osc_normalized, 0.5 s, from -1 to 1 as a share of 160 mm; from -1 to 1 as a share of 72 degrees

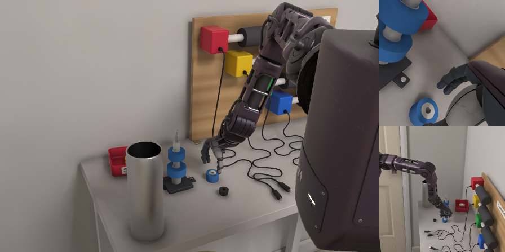R 214 -556 51, 0 0 -100, 54 -84 0, 52, tips 13 7 104, 20 72 105, 5 72 105, -8 33 55, -18 33 50. Base. Camera 255 379 642, 3 -89 -45, -100 -4 2

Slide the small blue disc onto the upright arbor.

[-0.011, 0.002, -0.135, 0.002, 0.002, 0.003, -0.02, 0.000, 0.040, 0.000, 0.000, -0.020, 0.001, 0.000, -0.019, -0.003, 0.002, 0.006, 0.000, 0.000, 0.000, 0.000, 0.000, 0.000, 0.000]
